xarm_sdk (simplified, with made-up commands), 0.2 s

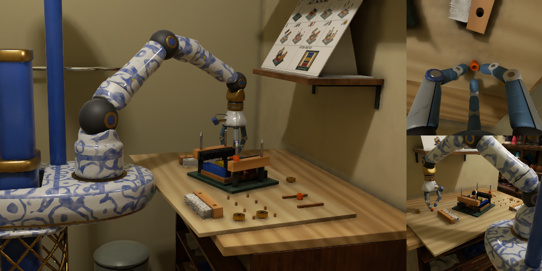R 560 249 50, 0 0 -100, 18 98 0, 26, tips 0 -21 147, 18 10 146, -18 10 146. Base. Camera -7 -1385 445, 26 95 -20, 97 -26 3
arm.set_servo_cartesian([560.2, 248.9, 50.3, -179.9, -0.2, 169.6])
arm.set_gripper_position(156)
arm.move_thumb(0.0, -21.4, 146.9)
arm.move_index(18.2, 10.4, 146.4)
arm.move_middle(-18.1, 10.3, 146.3)
base.move(0.0, 0.0, 0.0)

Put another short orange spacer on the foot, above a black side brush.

arm.set_servo_cartesian([557.2, 248.4, 42.0, -179.9, -0.2, 169.6])
arm.set_gripper_position(150)
arm.move_thumb(0.0, -21.2, 146.9)
arm.move_index(17.9, 10.2, 146.4)
arm.move_middle(-18.4, 10.0, 146.3)
